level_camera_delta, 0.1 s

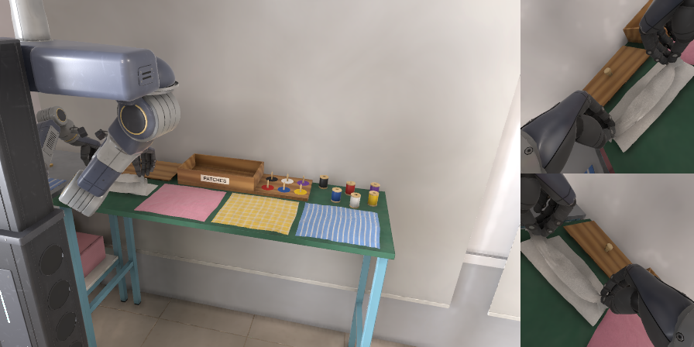R -412 556 1245, 0 100 0, -4 0 100, 0, tips 15 45 124, 21 56 124, 4 50 126, -13 48 122, -28 50 109. L -593 555 1287, 0 100 0, -47 0 -88, 0, tips 16 -36 123, 20 -46 124, 4 -45 125, -13 -47 122, -28 -49 109. Base. Camera 631, 1 40 92, 100 -4 0

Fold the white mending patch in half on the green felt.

R501504507500500500500t504531483i499486494m501489494r500500499l500500499 L501505507500500500500t501491497i500507497m501503499r500500500l501499500 B500500500
